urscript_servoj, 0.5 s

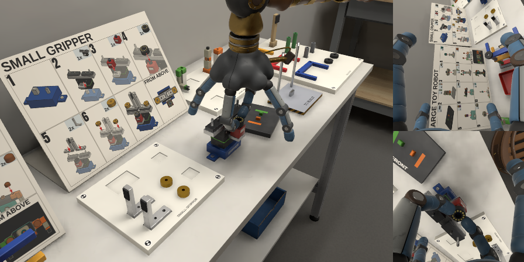R joints 42 78 -93 104 78 -90 -42, 665 -157 945, 0 0 -100, -24 97 0, 23, tips 0 -21 163, 119 0 175, 0 21 163, -118 0 176. L joints 80 55 -49 98 102 -89 33, 659 499 1186, 51 -70 -50, -86 -48 -19, 195, tips 0 110 179, 110 0 179, 0 -110 179, -110 0 179. Torso joints 355. Camera 296 391 1387, 55 -60 -58, -75 -67 -1
servoj([0.7387, 1.3680, -1.6268, 1.8176, 1.3568, -1.5638, -0.7296]) # right
rq_move(225) # right
set_thumb([0.000, -0.021, 0.163]) # right
set_index([0.119, 0.000, 0.175]) # right
set_middle([0.000, 0.021, 0.163]) # right
set_ring([-0.118, 0.000, 0.176]) # right
servoj([1.3992, 0.9634, -0.8639, 1.7158, 1.7828, -1.5595, 0.5693]) # left
rq_move(0) # left
set_thumb([0.000, 0.110, 0.179]) # left
set_index([0.110, 0.000, 0.179]) # left
set_middle([0.000, -0.110, 0.179]) # left
set_ring([-0.110, 0.000, 0.179]) # left
set_torso([0.355])

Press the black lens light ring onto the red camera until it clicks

servoj([0.7376, 1.3645, -1.6417, 1.8124, 1.3501, -1.5497, -0.7301]) # right
rq_move(245) # right
set_thumb([0.000, -0.018, 0.160]) # right
set_middle([0.000, 0.016, 0.160]) # right
servoj([1.3990, 0.9628, -0.8644, 1.7149, 1.7821, -1.5593, 0.5683]) # left
